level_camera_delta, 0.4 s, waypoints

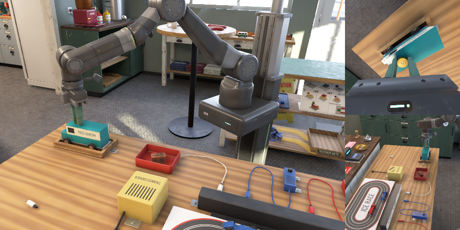R -334 442 874, 0 100 0, 66 0 -75, 27. Base. Camera 547, 1 43 90, 100 -2 0

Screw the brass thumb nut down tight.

R500501500500471500509 B500500500
